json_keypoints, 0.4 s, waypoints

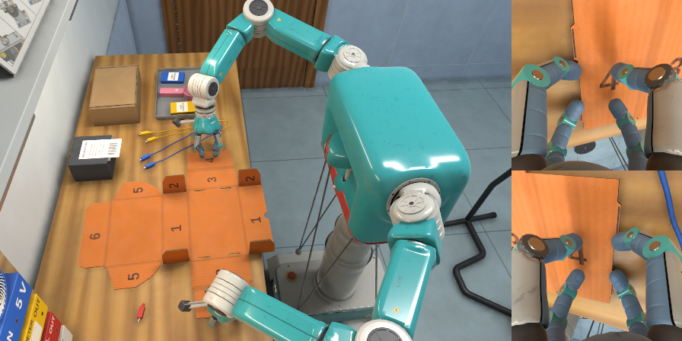R 482 -189 18, 0 29 -96, -69 -69 -21, 40, tips 0 -26 123, 27 0 123, 0 27 123, -27 0 123. L 465 325 18, 1 -29 -96, 72 -66 20, 41, tips 0 27 123, 28 0 123, 0 -27 123, -26 0 123. Base. Camera 474 725 958, -11 -65 -75, -99 12 3
{"right": {"points": [481.7, -224.1, 132.9, 503.2, -168.6, 24.4, 461.2, -210.2, 11.7], "thumb": [0.0, -26.5, 123.2], "index": [27.0, 0.0, 123.3], "middle": [0.0, 27.4, 123.0], "ring": [-26.6, 0.0, 123.2]}, "left": {"points": [463.9, 359.2, 133.0, 486.6, 304.6, 24.2, 442.9, 344.7, 11.9], "thumb": [0.0, 26.5, 123.3], "index": [27.6, 0.0, 123.1], "middle": [0.0, -27.5, 123.1], "ring": [-26.4, 0.0, 123.1]}, "base": [0.0, 0.0, 0.000]}

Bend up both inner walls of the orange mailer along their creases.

{"right": {"points": [481.6, -258.0, 123.5, 503.1, -171.8, 37.3, 461.1, -207.5, 12.3], "thumb": [0.0, -26.8, 123.1], "index": [26.9, 0.0, 123.6], "middle": [0.0, 27.4, 124.0], "ring": [-26.5, 0.0, 123.1]}, "left": {"points": [463.6, 391.7, 124.4, 487.1, 306.8, 37.3, 443.1, 341.5, 13.0], "thumb": [0.0, 26.6, 123.3], "index": [27.7, 0.0, 123.5], "middle": [0.0, -27.7, 123.8], "ring": [-26.5, 0.0, 123.1]}, "base": [0.1, 0.0, 0.000]}
